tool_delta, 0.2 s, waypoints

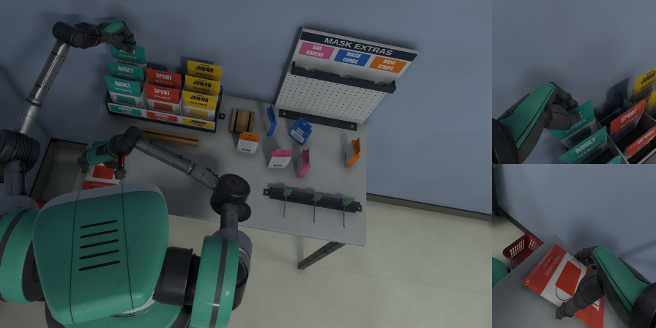R -310 1231 494, -2 100 -4, -100 -2 1, 96, tips 15 -17 121, 21 107 123, 4 106 123, -13 104 121, -27 94 107. L -231 1010 816, 41 91 3, -29 16 -94, 0, tips 16 -42 124, 21 -55 126, 3 -52 125, -12 -49 121, -28 -51 110. Base. Camera 2043, 12 91 40, 99 -13 0

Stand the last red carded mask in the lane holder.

R500497509502500500497t500507502i500499500m500498501r500500501l500503499 L494502514t502480491i499513495m501505497r500503499l500499500 B500500500
